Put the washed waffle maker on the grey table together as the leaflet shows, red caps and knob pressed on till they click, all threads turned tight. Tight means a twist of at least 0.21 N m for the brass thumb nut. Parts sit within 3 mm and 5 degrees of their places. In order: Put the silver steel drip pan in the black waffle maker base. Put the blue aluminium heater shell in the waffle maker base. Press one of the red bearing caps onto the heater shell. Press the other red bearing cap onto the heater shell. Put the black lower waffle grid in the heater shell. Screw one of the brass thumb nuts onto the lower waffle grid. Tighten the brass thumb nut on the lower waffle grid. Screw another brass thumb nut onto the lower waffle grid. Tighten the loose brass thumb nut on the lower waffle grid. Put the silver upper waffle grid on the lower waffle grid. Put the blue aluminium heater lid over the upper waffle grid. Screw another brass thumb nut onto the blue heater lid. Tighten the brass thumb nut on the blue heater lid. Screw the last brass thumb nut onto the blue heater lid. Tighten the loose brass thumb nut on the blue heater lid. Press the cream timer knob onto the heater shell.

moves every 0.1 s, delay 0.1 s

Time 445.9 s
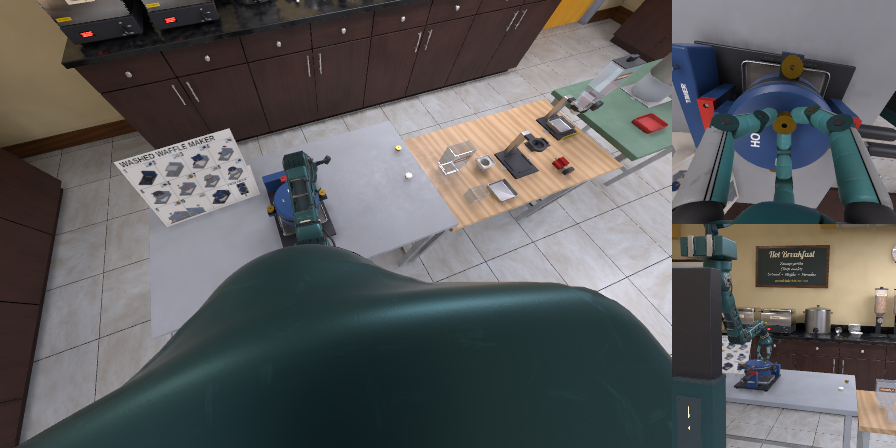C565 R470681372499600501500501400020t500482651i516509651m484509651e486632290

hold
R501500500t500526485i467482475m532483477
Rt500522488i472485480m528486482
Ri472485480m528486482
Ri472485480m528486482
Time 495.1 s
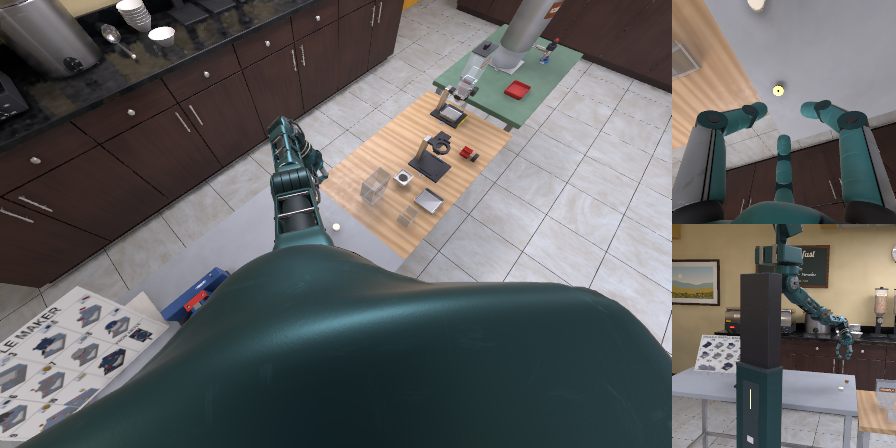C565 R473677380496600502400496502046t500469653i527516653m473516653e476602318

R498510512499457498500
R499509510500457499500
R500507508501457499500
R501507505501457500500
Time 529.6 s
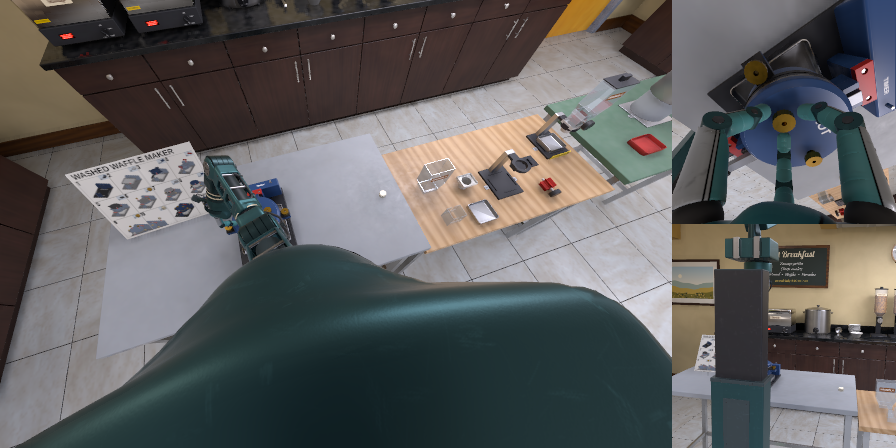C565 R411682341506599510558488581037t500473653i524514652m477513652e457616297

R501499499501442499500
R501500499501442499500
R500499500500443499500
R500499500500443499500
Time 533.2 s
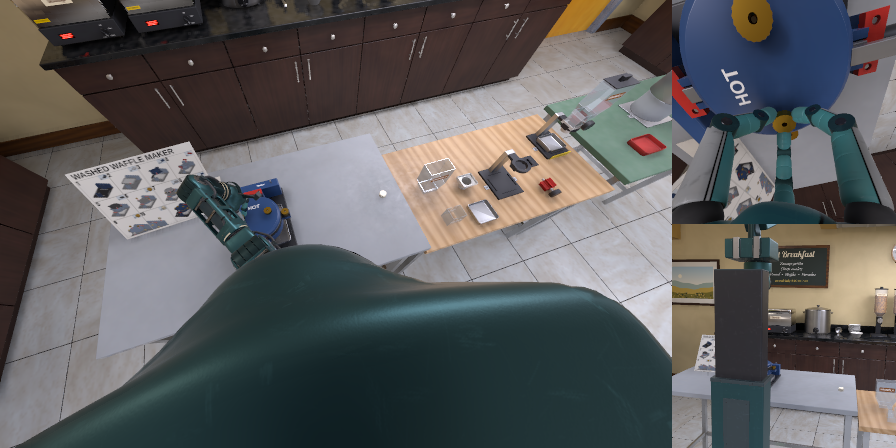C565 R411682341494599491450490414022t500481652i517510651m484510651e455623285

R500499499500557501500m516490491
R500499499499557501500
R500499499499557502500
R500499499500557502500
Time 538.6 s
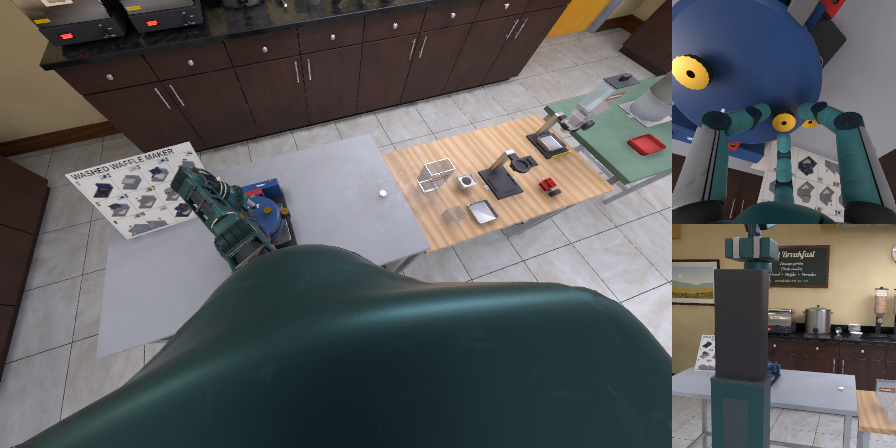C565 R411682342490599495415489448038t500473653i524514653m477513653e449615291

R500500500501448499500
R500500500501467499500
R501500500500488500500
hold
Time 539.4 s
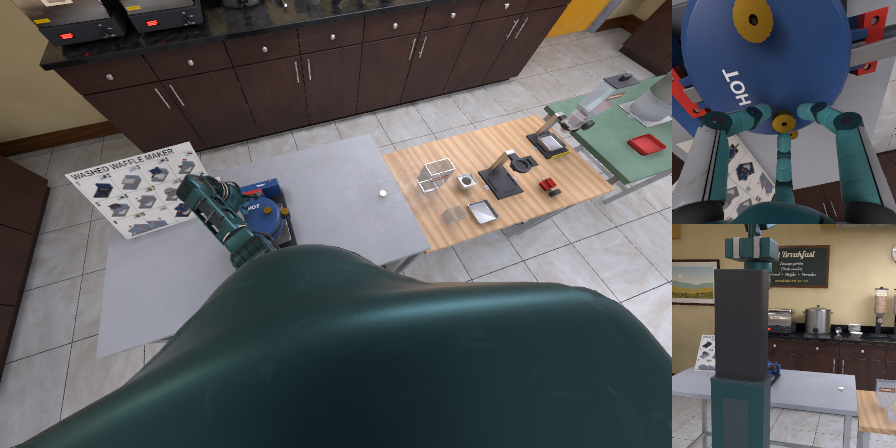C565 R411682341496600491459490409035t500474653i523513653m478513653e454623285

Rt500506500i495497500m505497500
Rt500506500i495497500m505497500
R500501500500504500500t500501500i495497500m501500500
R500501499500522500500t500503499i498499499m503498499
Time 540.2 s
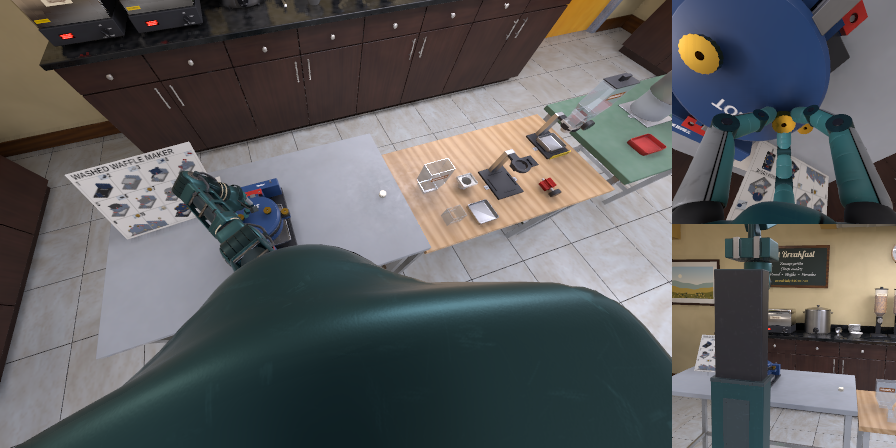C565 R411682341490599495416489447021t500481652i516509652m483510652e450618289

R500498500500554501500t500530482
R500498499500553502500t500529482
R500498500500553502500
R500498500500553501500
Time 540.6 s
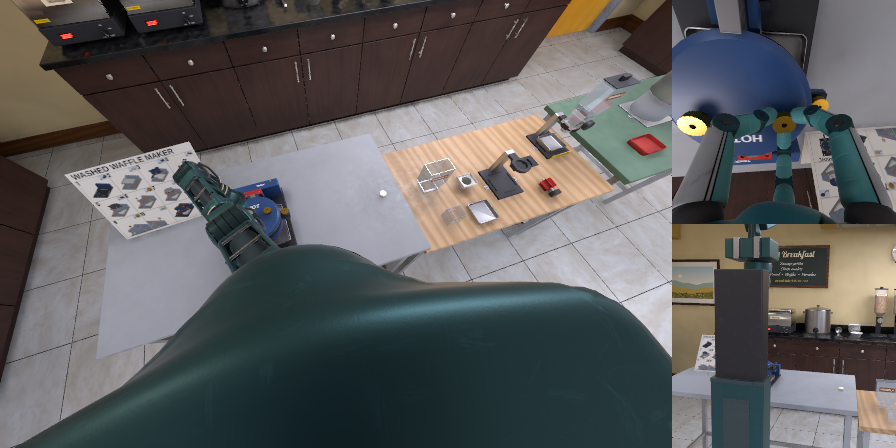C565 R411682341488599504403487522020t500482652i515509652m483510652e446608296

R500498500500554501500
R500498500500554501500
R500498500500553501500
R500498500500553501500
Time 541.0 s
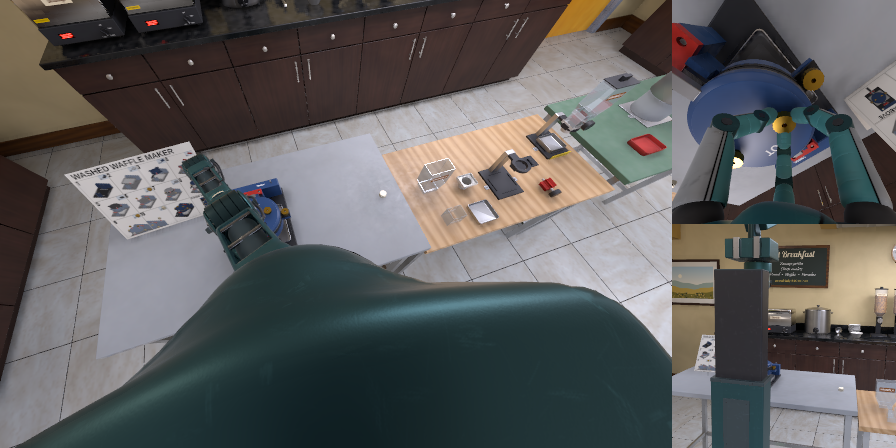C565 R411682341494599512448487584020t500482652i516509652m483510652e447603301

R500498500499552501500
R500498501499546501500
R500498501500539501500
R500498501500535501500
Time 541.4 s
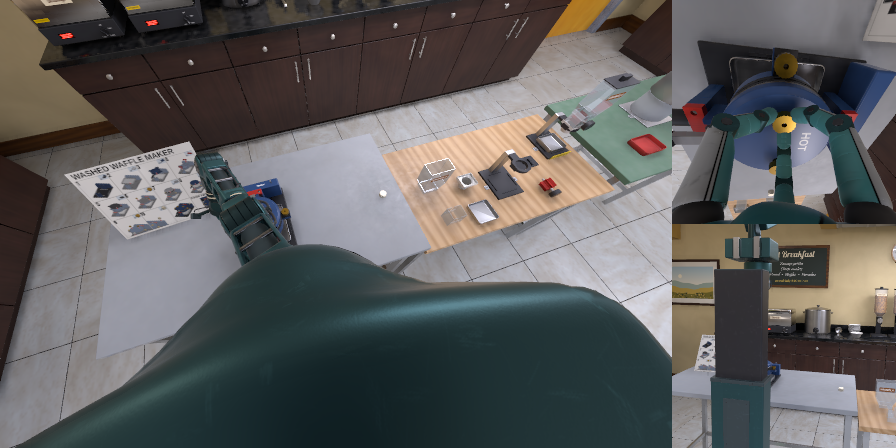C565 R411682341502599512514488598020t500482652i516509652m483510652e452608301

R500498500500534501500
R500498500500534501500
R500498500500535501500
R500498500501535501500
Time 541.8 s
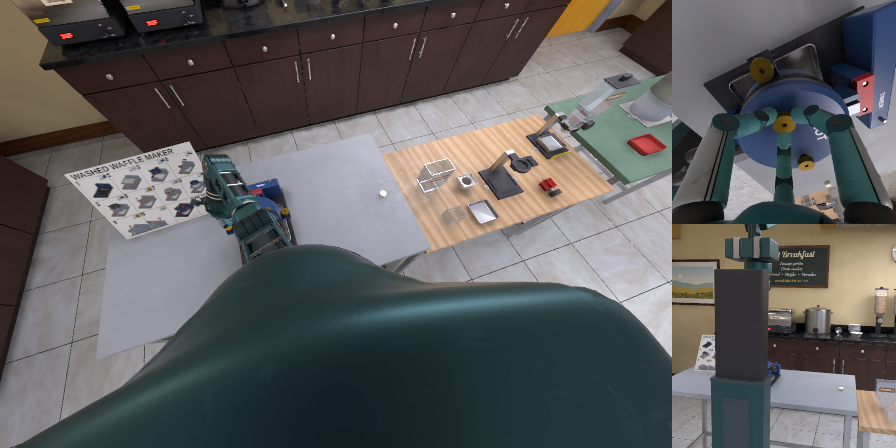C565 R411682341507599509560489579020t500482652i516509652m483510652e457615298

R500498500501535501500
R500498500500535500500
R501498500500535500500
R501498500501535500500
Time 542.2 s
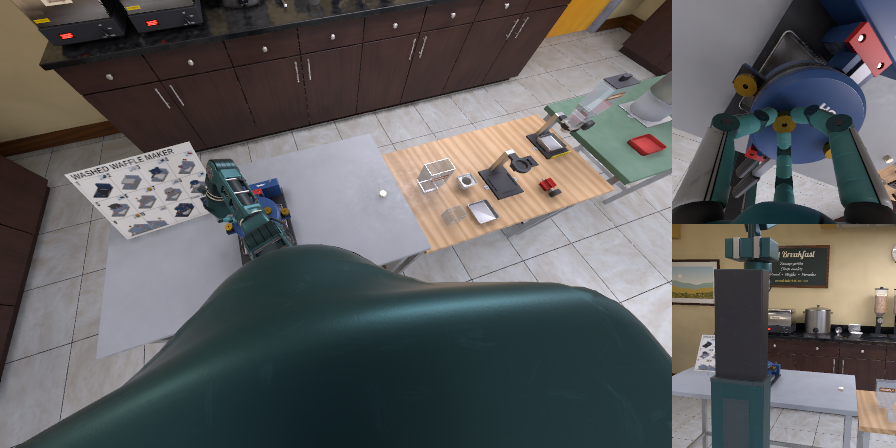C565 R411682341510599504591489541020t500482652i516509652m483510652e461621294

R500498500501534500500
R500498500501527500500
R501499499500518500500t500528483i468482474m538478470
R501499499500513500500t500525485i467482473
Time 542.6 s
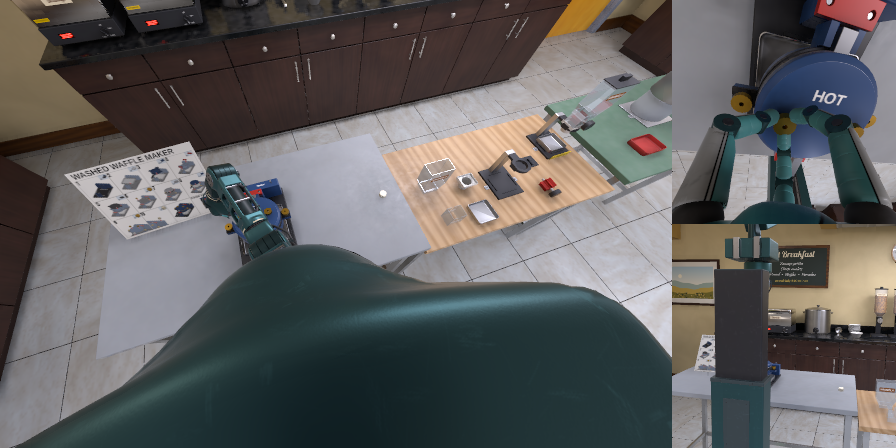C565 R410682341510599500599490501020t500485650i514508651m480511653e463625289

R502499498501512500500
R502499498501512500500
R502499499500512500500i466482473m539477468
Ri466482474m540477467
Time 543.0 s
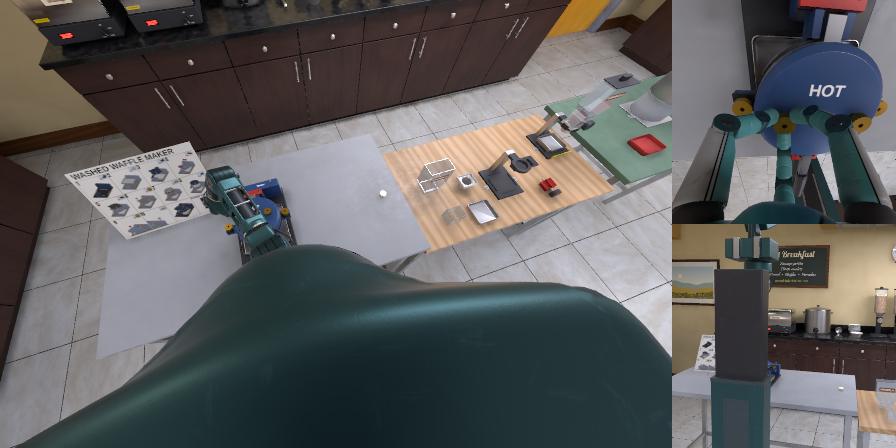C565 R411682341510600499598490484020t500484651i515508651m481511653e463627287

R501499499i466483473m539477468
Ri467483474
Rt499526484i467483474
R501499499500503499500t499526484i467484474m539477468
R501499499500507499500i466484474
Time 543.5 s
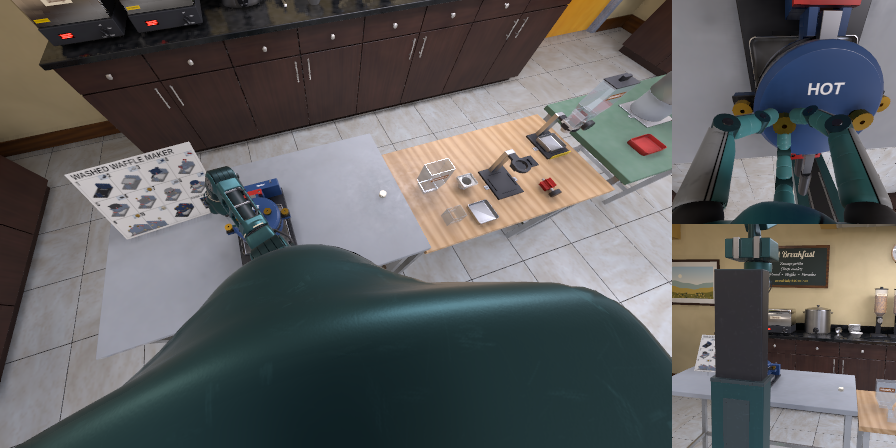C565 R410682341510600498598490481020t500484651i514508651m481511653e463627287

R501499499500512500500t499526484i466484474
R501499499500515500500t499526485i467485475
R500499498500516500500t499526485i468486476
R499499498500515500500t499526485i469487477
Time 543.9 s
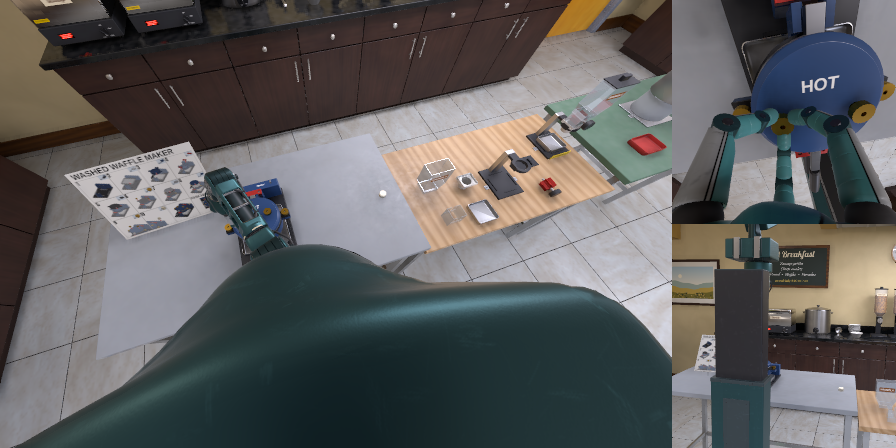C565 R411682341510599497593490465019t500483651i512507651m480512653e463628286

R498499498500515500500t499527484i470487477m540476467
R498499498500516500500t499527484i470488478m540476467
R498499498500515500500t499527484i470488478m540476467
R499499499501510500500t499524485i468487476m540476466
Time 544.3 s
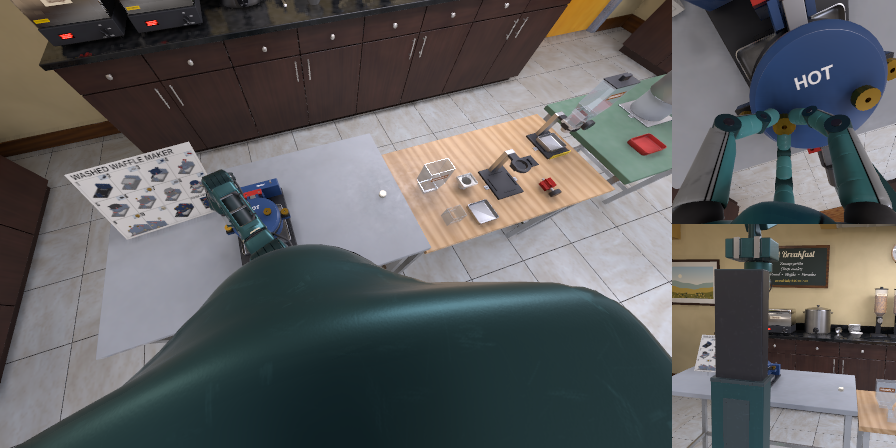C565 R411682341509599495584490447020t500485651i514508651m480512654e463628285

Rt499523486i467486476m540476467
Rt499523486i466486476m540476466
R500499498500502500500t499523486i466487476m540476466
Rt499523486i466487476m540476466
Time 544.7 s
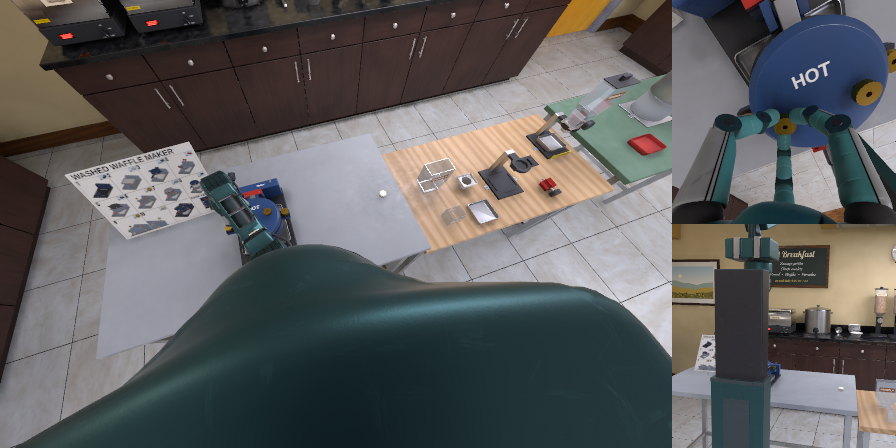C565 R411682342508600495581490443020t500485651i514508651m480512653e463629284

Rt499523486i466487476m540476466
Rt499523486i466487476
Rt498523487i466488477m541476466
Rt498523487i466488477
Rt498522487i466488477
Rt498523486i466488476m541476465
Rt498523486i466488477
Rt498522487i466489477
R500499499t498522487i466489477
Rt498522487i466489477
R499499500t498522487i466489477
R499499501t498522487i466489477
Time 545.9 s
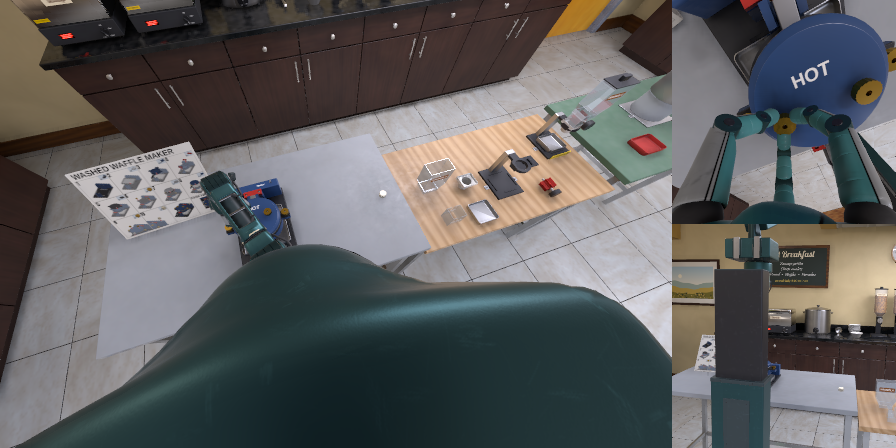C565 R411682341508600495581490442020t500485651i515508651m480511653e463629284

Rt498522487i466490477
R499499502t498522488i466490478
Rt498522488i466490478
R499499502t498521488i466490478
Rt498521488i466490478m541476464
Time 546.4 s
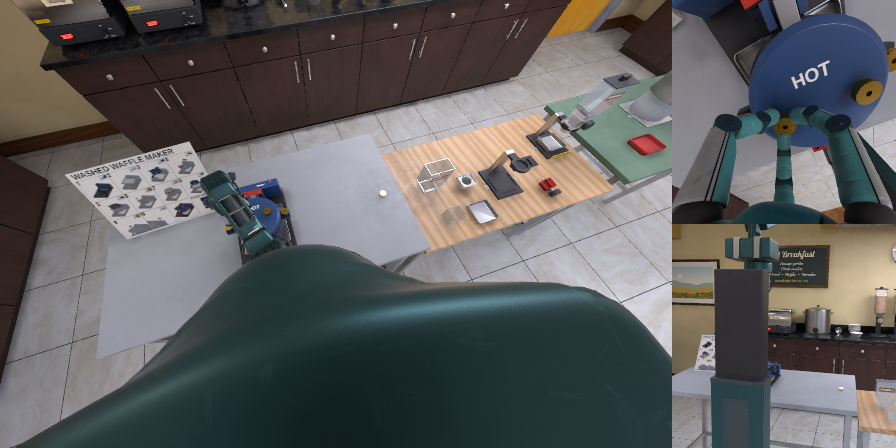C565 R410682342508599495581490443020t500485651i514508651m480512653e463628285

Rt498521488i466491478
Rt498521488i466491478
Rt498521488i466491478
Rt498520488i466491478
Rt498520489i466492479
Rt498520489i466492479
Rt498520489i466492479
Rt498520489i466492479
Rt498520489i466493479m542476463
R499499503t498520489i466493479
R498499504t498520489i466493479
Rt498519489i466493479
R498499504t498519489i466493479
R498499504t498519490i466494480
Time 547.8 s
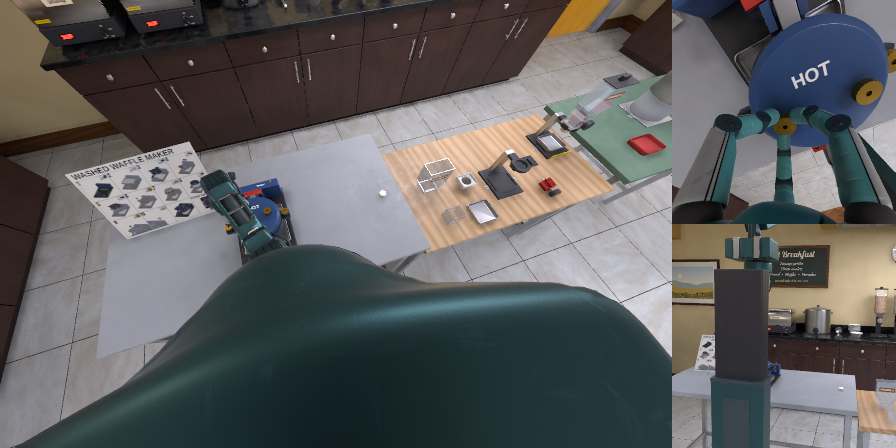C565 R410682342508599494581490443020t500485651i515508651m480512653e462628286

R498499505t498519490i466494480
Rt498519490i466494480m542477463
Rt498519490i466494480
Rt498519490i466494480
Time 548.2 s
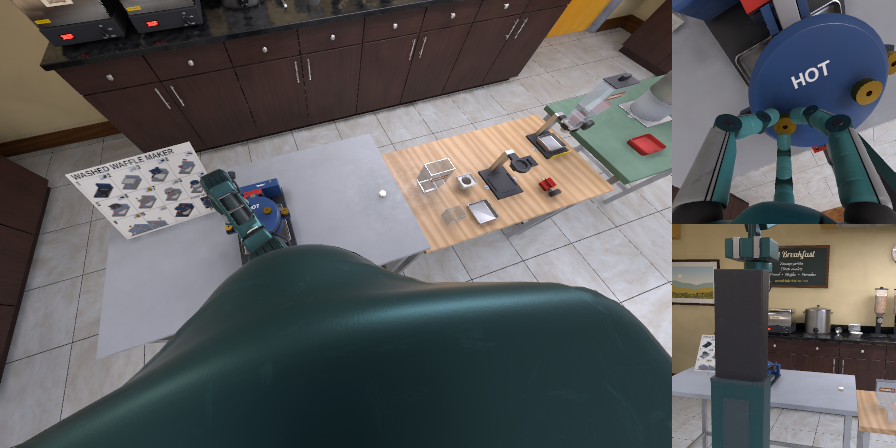C565 R410682343508599494581490442020t500484652i515509651m480511653e462628286

Rt497519490i466495480
Rt497518490i466495480m542477462
Rt497518490i466495480m542477462
Rt497518490i466495480m542477462
Rt497518490i466495480m542477462
Rt497518490i466495480m542477462
Rt497519490i466495480m542477462
Rt497519490i466495480m542477462
R499499502500501500500t497520490i466495480m541477463
Rt497520490i466495480m541477463
R499499501t497520489i466495480m541477463
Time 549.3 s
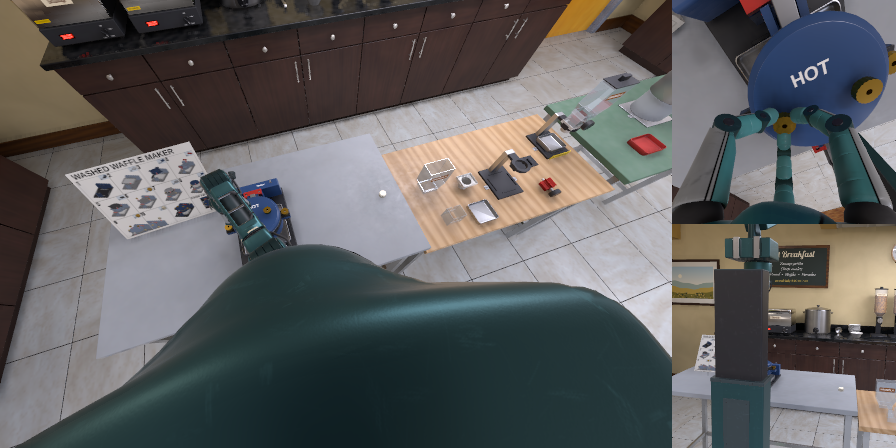C565 R410682343508599494581490442020t500483652i515509651m481511652e462628286

R500499500t497520489i466495480m541477463
R500499499t497520489i466495480m541478463
R500499499t497520489i466495480m541478463
R500499499t497521489i466495480m541478463
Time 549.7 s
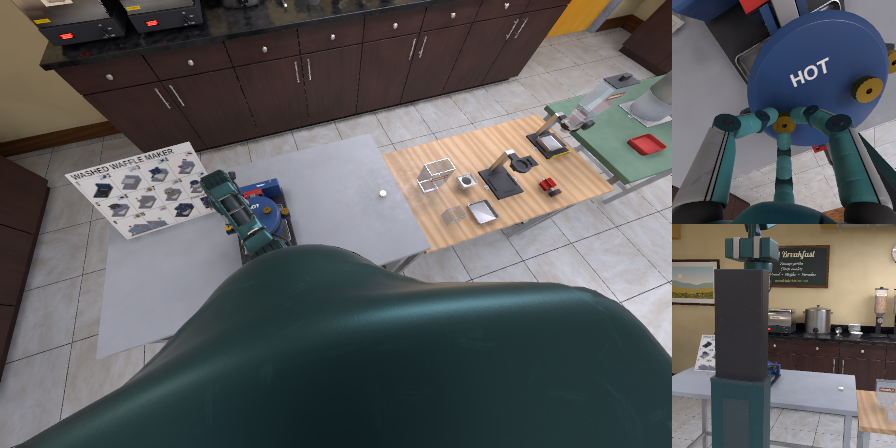C565 R410682342508600495581490442020t500483652i515509651m482510652e463628285

R500499499t497521489i466495480m541478463
R500499498t497521489i466495481m541478463
Rt497521489i466494480m540478463
Rt497521489i466494481m540478463
Rt498521489i466494480m540478463
Rt498521488i466494480m540478463
Rt498521489i466494480m540478463
Rt498522489i466494480m540478463
Rt498522489i466494480m540478463
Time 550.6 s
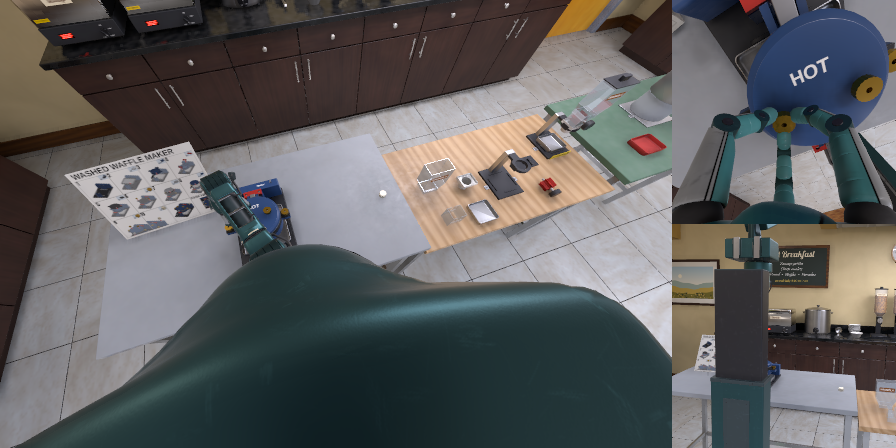C565 R410682342508600495581490442020t500482652i515509652m483510652e463628285

Rt498522488i466494480m540478463
Rt498522488i466494480m540478463
Rt498522488i466494480m540478463
Rt498522488i466494480m540478463
Rt498522488i466494480m540478463
Rt498522488i466494480m540478463
R500499498t498522488i466494480m540478463
R501499498t498522488i466494480m540478463
Rt498522488i466494480m540478463
Rt498522488i466494480m540478463
Rt498522488i466494480m540478463
Rt498522488i466494480m540478463
Rt498522488i466494480m540478463
Rt498522488i466494480
Rt498522488i466494480
Rt498522488i466494480m539478464
Rt498522488i466494480m539478464
Rt498522488i466494480m540478463
Rt497522488i466494480m540478463
R501499498t497522488i467494480
Rt497522488i467494480m539478464
R501499498t498523488i467494481m539478464
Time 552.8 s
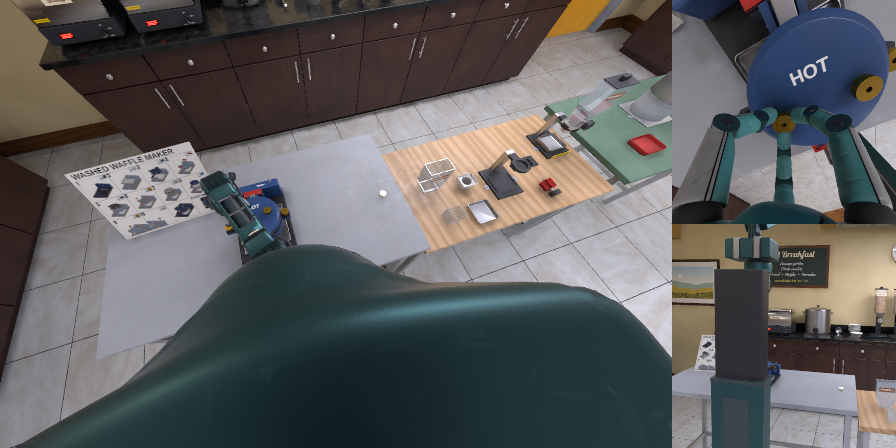C565 R411682342508600495581491442020t500482652i515509652m483510652e463629284

R501499498t497523488i467495481
Rt497523488i467495480m540478463
R501499498t497523488i467495481
Rt497523488i467495481
Rt497523488i467495481m539478464
Rt497523488i466495481m539478464
Rt497523488i467495481m539478464
Rt497523488i467495481
Rt497523488i467495481
Rt497523488i467495481
Rt497523488i467495481
Rt497523488i467495481
Rt498514493i480493490m527485481
Rt500502499i496499499m505497498
Rt500499500i501500500m499500500
Rt500499500i501501500m499501500
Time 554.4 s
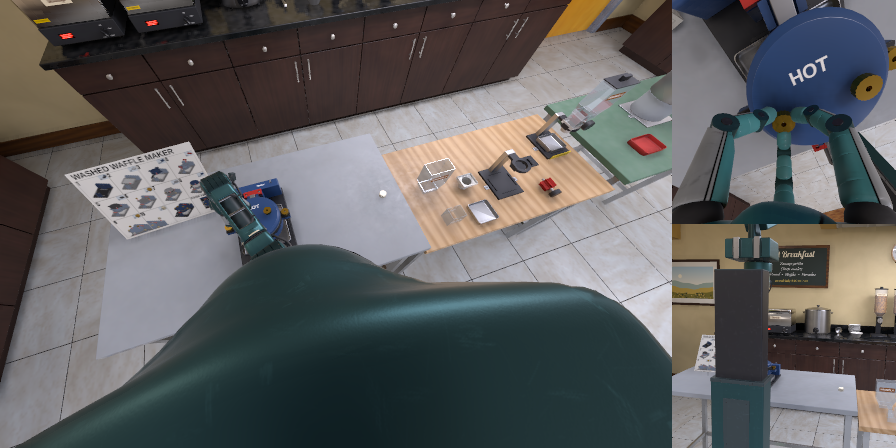C565 R411682341508600495581491442023t500481653i516509652m482510652e463629284

R500497499t500499499i501501499m499501499
R500491499t500498499i502501499m498501499
R500483499t500493500i507504500m494504500
R500476500t500486500i512507500m490506501
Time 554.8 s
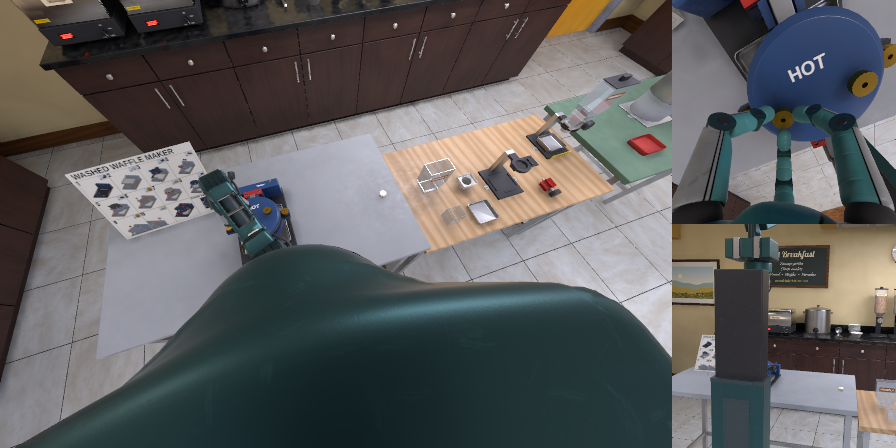C565 R411679341508600494581490442027t500478652i518510652m480511652e463629284

R500474500t500489501i510506501m492505501
R500478500t500495500
R500486500i502501500
R500494500
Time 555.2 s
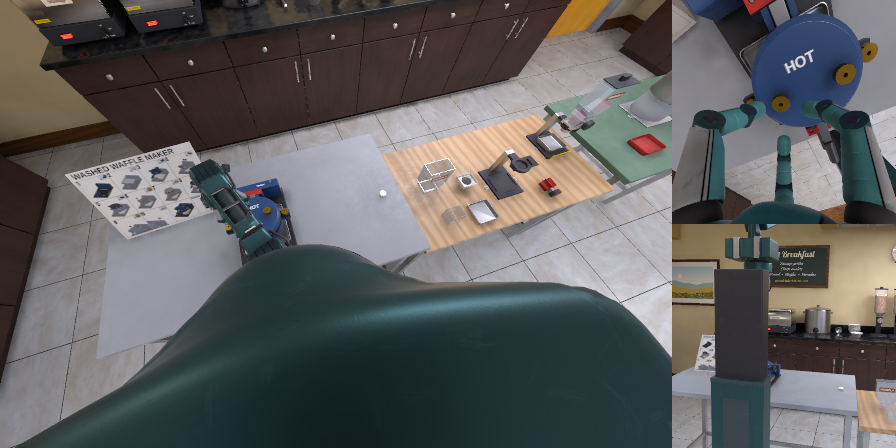C565 R411670341508600495580490441050t500466653i529517653m472516653e462628285

hold
hold
B501500498
B505500489
B512500475
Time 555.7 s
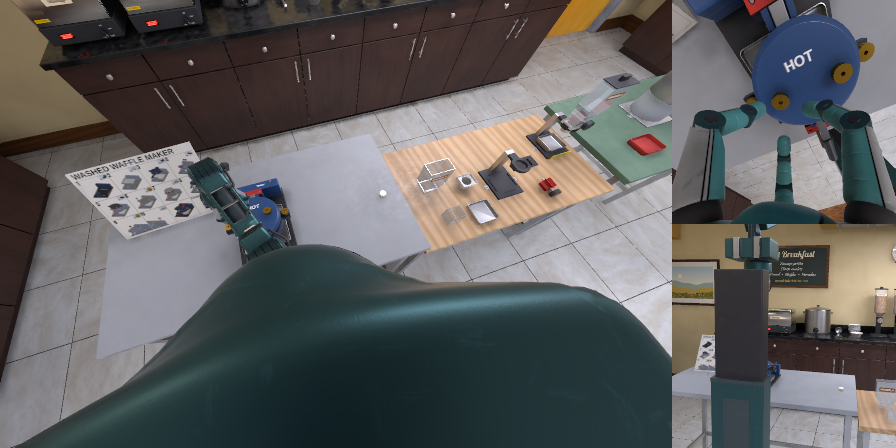C565 R411669341508599494580490442050t500467653i529517652m471517653e462627286

R501500503 B518499459
B524499446
B529498437
R501501502 B533498430
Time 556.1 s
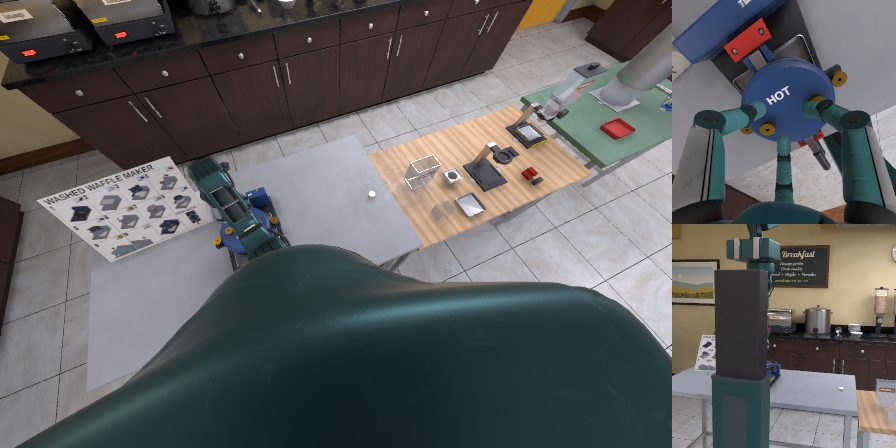C565 R411669342508600495580490441050t500467653i529517652m471517653e462627287

B534498426
B534498427
B532498429
B530498434
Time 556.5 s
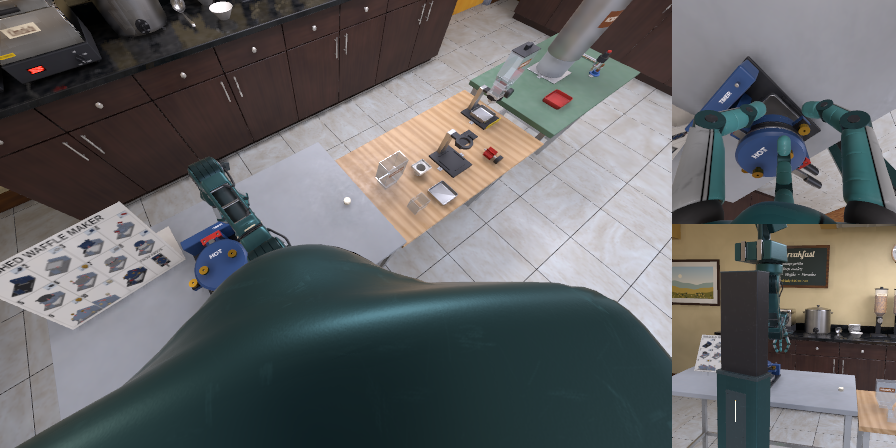C565 R411669341508599494580490442050t500467653i529517652m471517653e462627286

B526498444
B520499457
B513499471
B507499486
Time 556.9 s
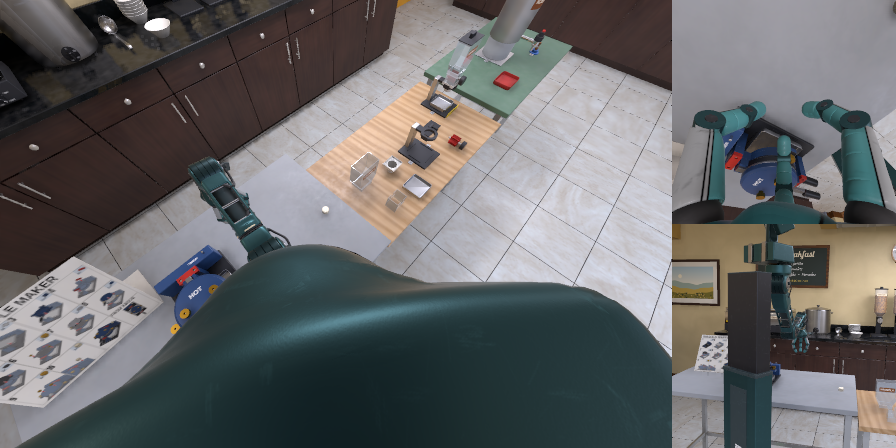C565 R411669341508599494580490442050t500467653i529517652m471517653e462627285

R499498496
hold
hold
hold
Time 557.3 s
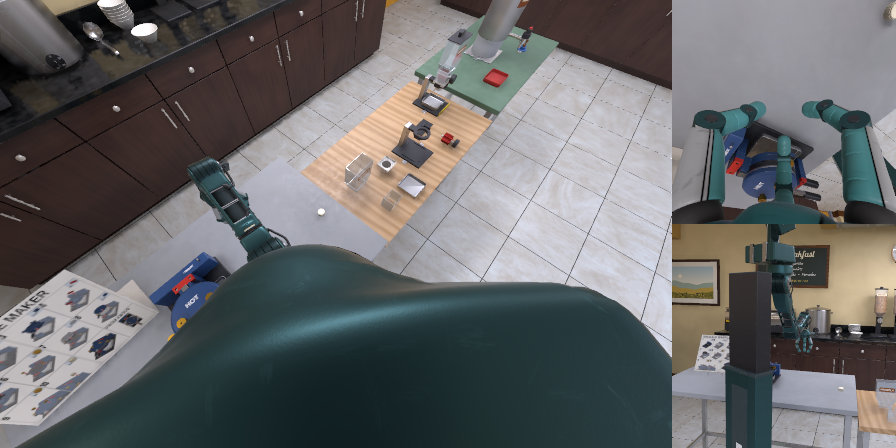C565 R411669341508599494580490442050t500467653i529517652m471517653e462627286

hold
hold
hold
hold
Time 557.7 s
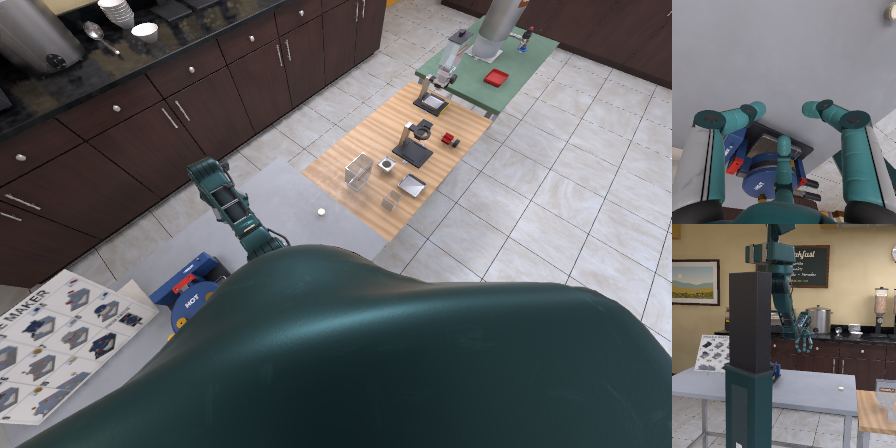C565 R411669341508599494580490442050t500467653i529517652m471517653e462627286

R509503503500502500500 B500500500
R520508507501503501500
R532514512501505501500
R540518515501507501500
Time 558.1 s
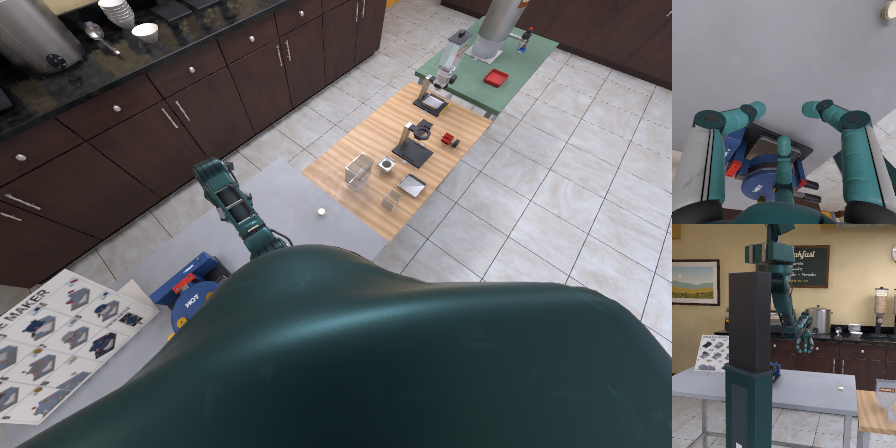C565 R415670343508600495579491440050t500467653i529517652m471517653e465629286

R545520517501508501500
R547521517501508502500
R547521516501508502500
R546522517502508501500
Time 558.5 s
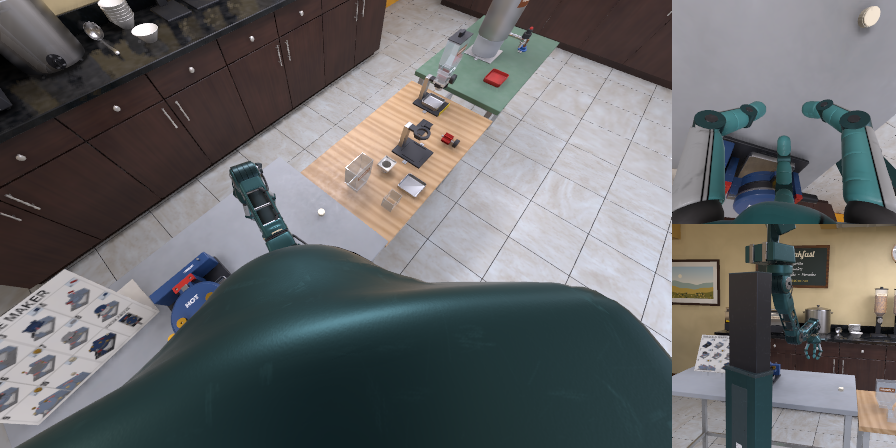C565 R432678350505600495572493431050t500467653i529517652m471517653e474633284

R545522517502508501500
R545523517502508501500
R545524517502508501500
R545525516501508500500
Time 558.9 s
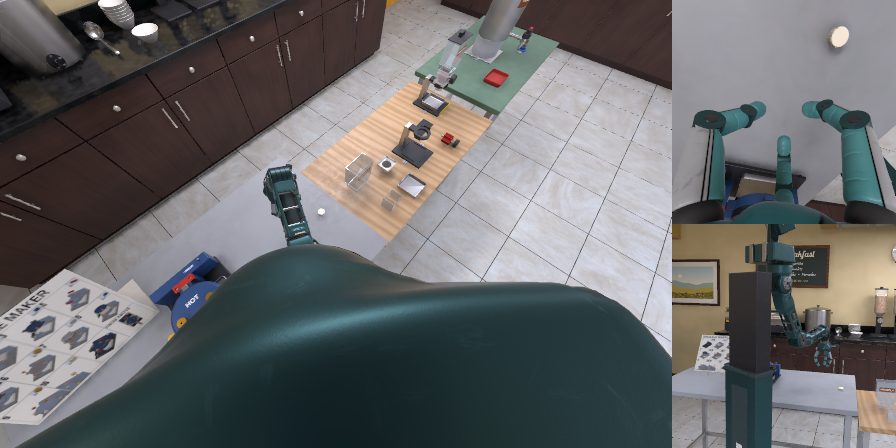C565 R452688357502600497564496423050t500467653i529517652m471517653e483636283

R544525515501508500500
R543526516502508501500
R540529515502507501500
R535529513502506500500
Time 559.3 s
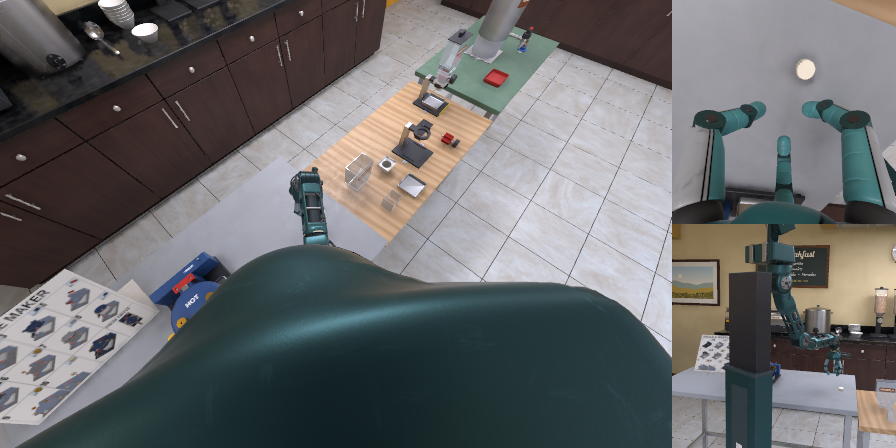C565 R470699364501600498554498416050t500467653i529517652m471517653e490635286

R524525509502504500500
R513519504501502500500
R505510502
R501503501
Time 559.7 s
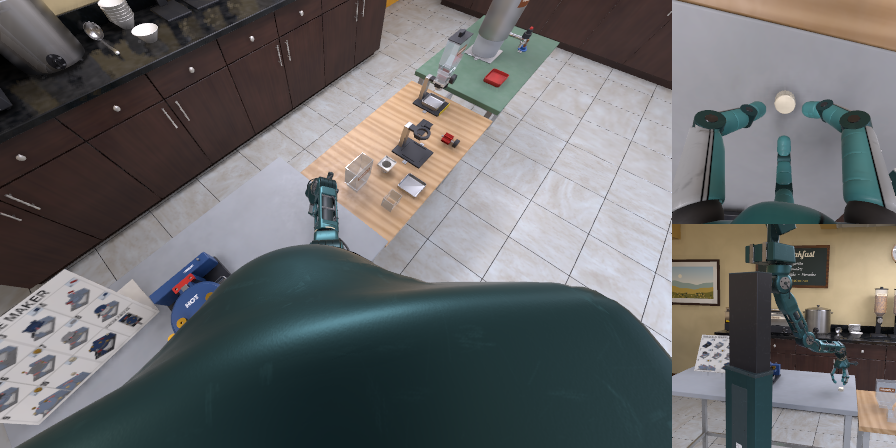C565 R481709368500600499549500413050t500467653i529517652m471517653e493633290

hold
R500500499
hold
hold
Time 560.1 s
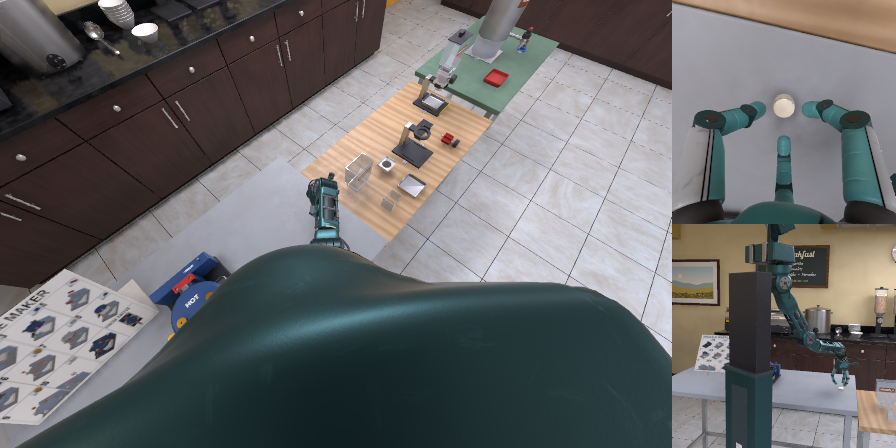C565 R481710369500600500549500413050t500467653i529517652m471517653e494633290

hold
R500508501
R501515501
R501517501501500500500
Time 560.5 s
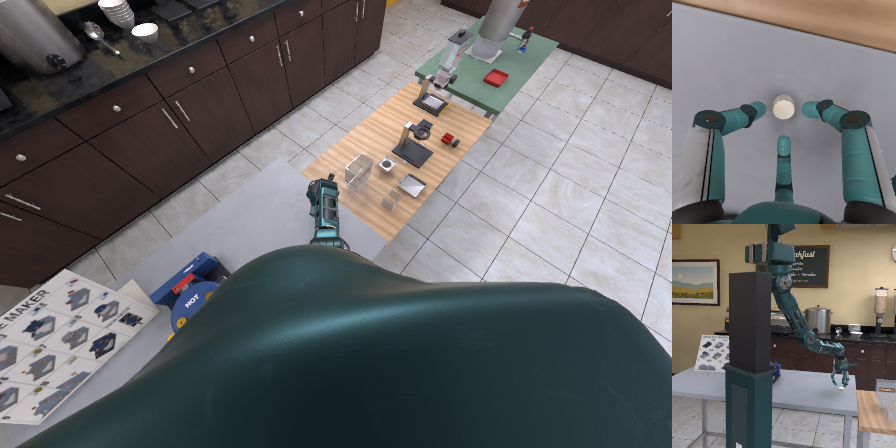C565 R481713369500600500549500413050t500467653i529517652m471517653e494633291

R501515501
R500513500
R500509501
R500505500
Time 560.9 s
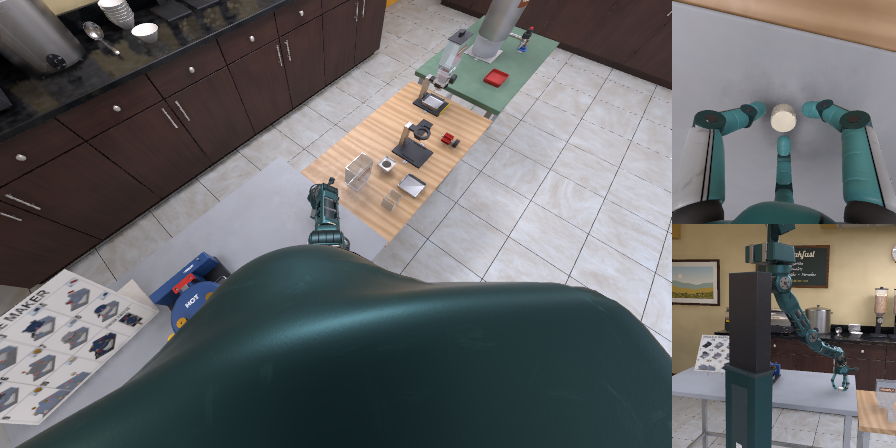C565 R482719369500600500549500413050t500467653i529517652m471517653e493630295

R500502500
hold
hold
hold
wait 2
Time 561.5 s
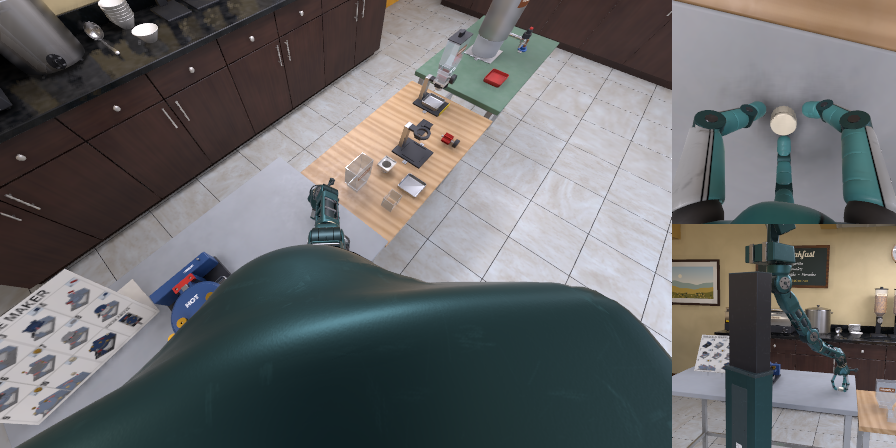C565 R482720369500600501549501413050t500467653i529517652m471517653e493629296

R500500500500501500500t500505500i496498500m505497500
hold
Rt500505500i496498500
Rt500505500i496498500m505497500
Rt500505500i496498500m505497500
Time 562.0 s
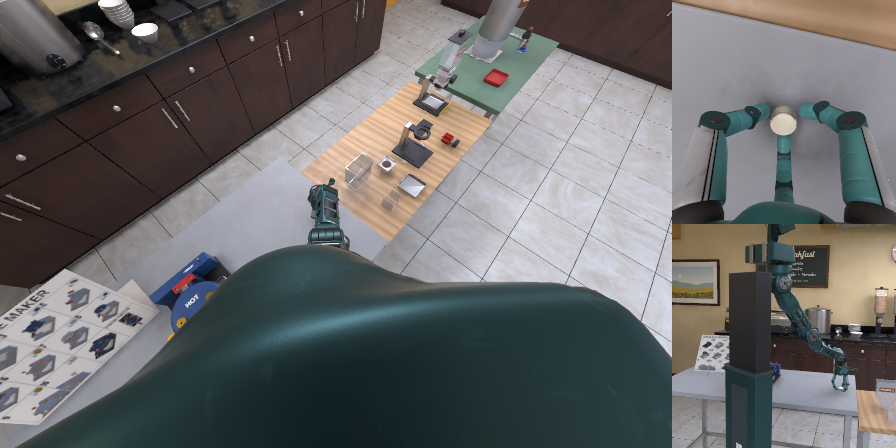C565 R482720369500600501548501412040t500472653i525514652m476514653e493629296

Rt500505500i496498500m505497500
Rt500505500i496498500m505497500
R500499500t500505500i496498500m505497500
R500492500t500501500i499499500m501500500
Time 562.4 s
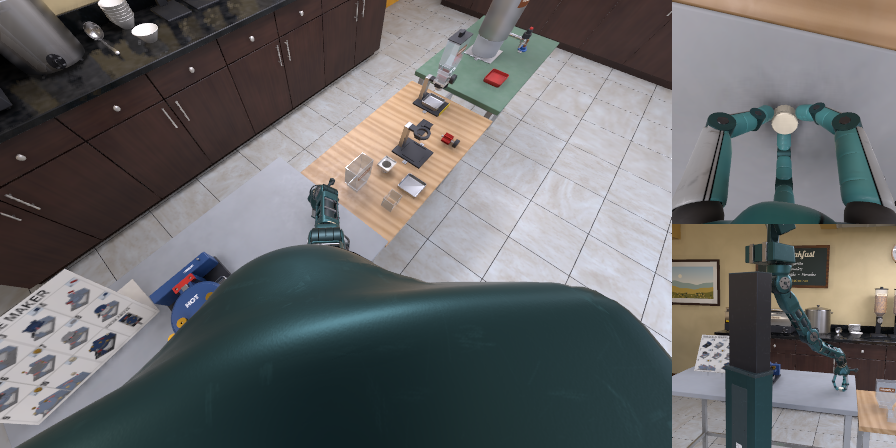C565 R482720369500600501548501412029t500478653i521512652m481511653e493629296

R498483499500499500500t500513494i484491492m516491491
R489475493500496500500t500525486i470483480m531482478
R478471487500493500500t500533478i461477468m540477465
R467472481499490500500t500532479i462478469m539478467
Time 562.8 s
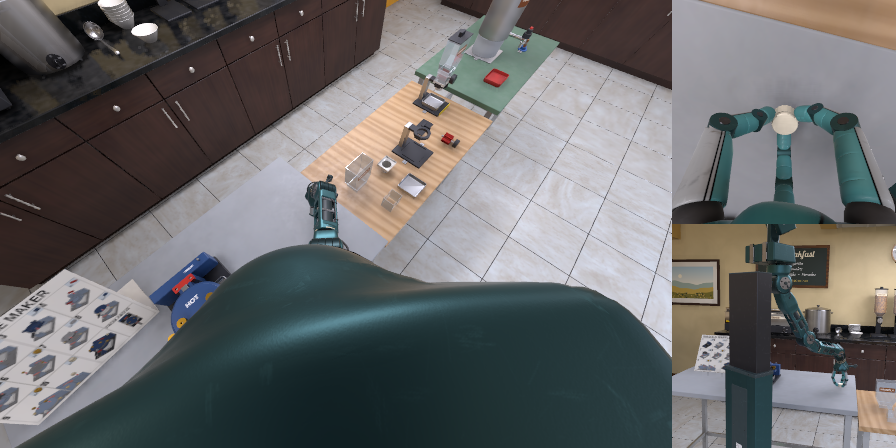C565 R479712367500600501551501414025t500480652i519511651m483510652e493633290

R459475477499487500500t500531480
R455480475500485500500
R454483474500485500500
R454485474499485500500
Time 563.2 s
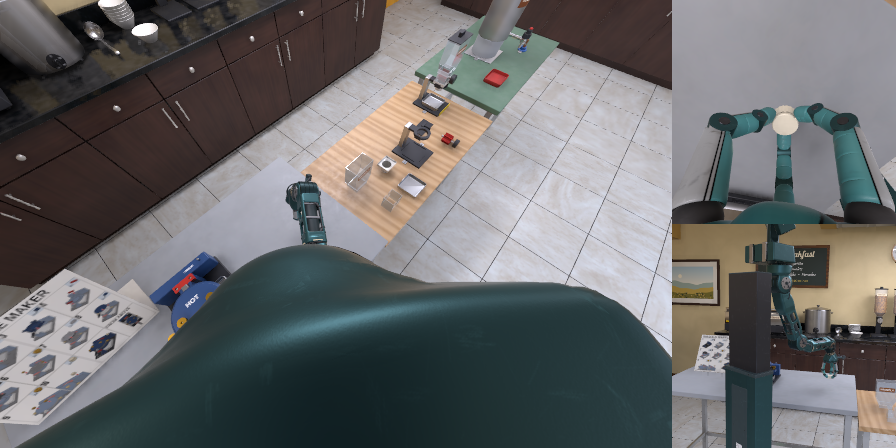C565 R462702358500600501567501426024t500481651i519511651m483510652e489638281

R454486474499485501500
R453487474499485501500
R453489473499485500500t500529483i465480473m536479471
R453489473500485500500t500529482i464479472m537479470
